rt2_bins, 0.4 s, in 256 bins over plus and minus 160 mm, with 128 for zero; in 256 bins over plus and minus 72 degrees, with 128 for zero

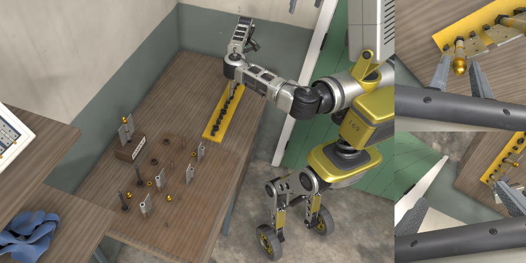R 403 -5 477, 0 0 -100, 0 100 0, 110. L 559 158 149, 0 0 -100, -8 100 0, 31. Base. Camera -488 846 1082, 59 -26 -76, -40 -92 0

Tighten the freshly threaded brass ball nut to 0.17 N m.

0 128 128 128 128 128 128 0 128 128 128 128 127 218 182 128 128 128
